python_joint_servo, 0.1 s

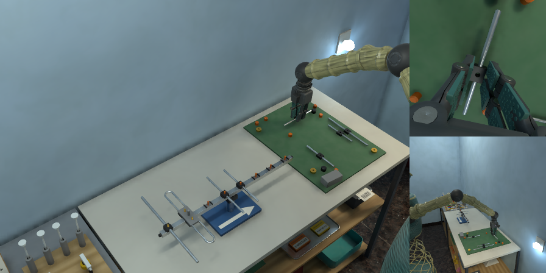R joints 122 32 6 69 -27 -53 93, 863 -567 856, 0 0 -100, -98 19 0, 21. Torso joints 596. Base. Camera 51 966 2231, 50 -55 -67, -74 -67 0
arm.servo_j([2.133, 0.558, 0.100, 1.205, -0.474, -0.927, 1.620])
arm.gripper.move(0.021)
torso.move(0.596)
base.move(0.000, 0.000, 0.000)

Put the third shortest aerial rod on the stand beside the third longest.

arm.servo_j([2.196, 0.539, 0.112, 1.296, -0.515, -0.918, 1.601])
arm.gripper.move(0.000)
